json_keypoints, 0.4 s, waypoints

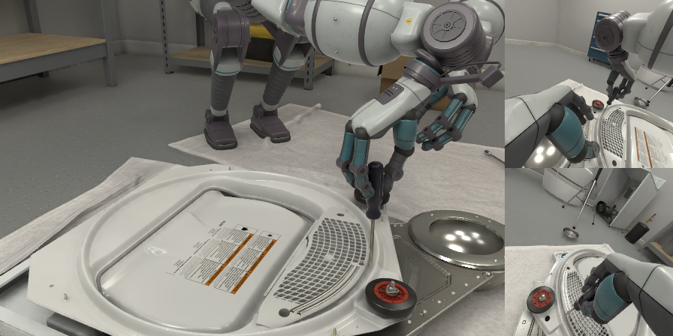R 971 -94 270, 1 2 -100, -14 -99 -2, 14, tips 21 40 153, 35 76 154, 9 73 154. L 825 96 284, -7 -71 -70, -100 9 0, 46, tips 21 -25 153, 34 -91 155, 9 -92 154. Camera 1542 -503 600, -86 30 -41, 33 94 0
{"right": {"points": [970.2, -96.1, 390.2, 973.5, -77.3, 270.6, 968.7, -110.8, 269.9], "thumb": [21.4, 40.3, 152.7], "index": [34.5, 76.0, 154.2], "middle": [8.6, 73.1, 154.3]}, "left": {"points": [833.3, 181.2, 368.2, 792.2, 99.5, 283.8, 858.4, 93.3, 283.7], "thumb": [21.4, -24.6, 153.2], "index": [33.8, -91.2, 154.5], "middle": [9.3, -91.7, 154.2]}}

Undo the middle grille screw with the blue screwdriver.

{"right": {"points": [970.4, -94.1, 393.1, 975.0, -84.1, 273.2, 967.6, -103.0, 273.1], "thumb": [23.8, 58.4, 147.1], "index": [31.4, 63.3, 149.9], "middle": [9.0, 66.8, 151.7]}, "left": {"points": [833.2, 180.9, 368.5, 791.9, 99.1, 284.0, 858.5, 92.9, 284.0], "thumb": [21.6, -24.1, 153.3], "index": [33.8, -91.3, 154.5], "middle": [9.4, -91.8, 154.2]}}
